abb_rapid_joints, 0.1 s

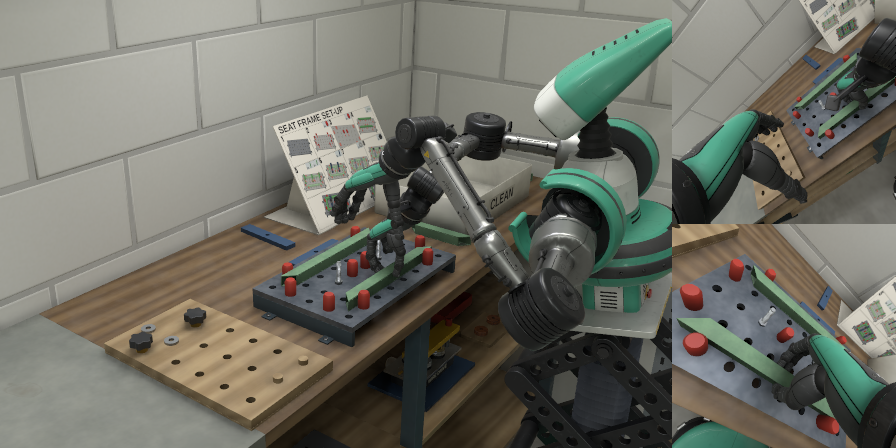R joints 106 -6 -93 89 68 -93 102, 423 174 70, -14 1 -99, 98 -12 -14, 24, tips 15 27 124, 22 67 125, 7 67 125, -10 43 56, -22 42 51. L joints 127 103 -74 124 103 -91 10, 360 382 270, 0 0 -100, -97 24 0, 96, tips 15 12 123, 21 -106 124, 4 -106 125, -13 -107 122, -28 -104 102. Torso joints 203. Base. Camera -186 1499 804, 45 -80 -40, -87 -49 1
T_ROB_R: MoveAbsJ [105.7,-6.3,-92.7,89.1,67.5,-93.3,101.8], vmax, fine, tool0;
T_ROB_R: g_MoveTo 24.5;
T_ROB_R: Set_thumb [14.8,27.3,123.9];
T_ROB_R: Set_index [22.4,66.9,125.3];
T_ROB_R: Set_middle [6.9,66.6,124.9];
T_ROB_R: Set_ring [-9.7,43.4,55.6];
T_ROB_R: Set_little [-22.0,41.8,50.6];
T_ROB_L: MoveAbsJ [126.6,103.3,-74.2,123.7,103.3,-90.9,10.1], vmax, fine, tool0;
T_ROB_L: g_MoveTo 96.0;
T_ROB_L: Set_thumb [15.1,12.0,123.1];
T_ROB_L: Set_index [21.1,-105.7,124.2];
T_ROB_L: Set_middle [4.0,-106.2,125.3];
T_ROB_L: Set_ring [-12.5,-106.9,121.5];
T_ROB_L: Set_little [-28.1,-104.4,102.2];
Set_torso [203.0];
Set_base [0.0,0.0,0.0];

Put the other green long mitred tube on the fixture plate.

T_ROB_R: MoveAbsJ [107.4,-5.9,-90.2,89.1,69.1,-95.4,100.6], vmax, fine, tool0;
T_ROB_R: g_MoveTo 29.5;
T_ROB_R: Set_thumb [14.8,23.2,123.9];
T_ROB_R: Set_index [22.5,70.4,125.3];
T_ROB_R: Set_middle [6.9,70.1,124.9];
T_ROB_R: Set_ring [-9.8,42.5,57.5];
T_ROB_R: Set_little [-21.4,41.1,51.3];
Set_base [0.0,0.1,0.0];
